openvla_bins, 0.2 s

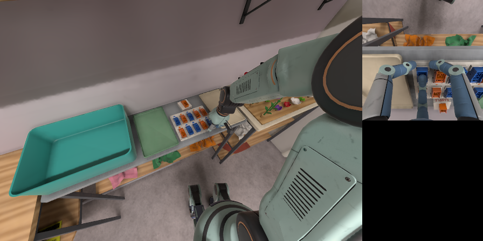R 175 28 664, -5 46 89, -99 -14 2, 28, tips 0 -24 146, 21 12 146, -16 9 140. Camera 592, 0 -56 -83

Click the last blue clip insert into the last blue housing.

128 127 127 128 128 128 65 128 128 128 128 128 128 126 129 130
